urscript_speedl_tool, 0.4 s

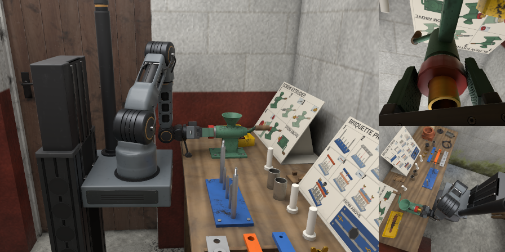R 93 463 1271, 100 0 7, -6 36 93, 59. Base. Camera 1366, 0 32 95, 100 -1 0

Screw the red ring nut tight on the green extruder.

speedl(in_tool([0.000, 0.000, 0.002, 0.00, -0.02, 2.21]), a=5)
rq_move(121)
set_base([0.000, 0.000, 0.002])
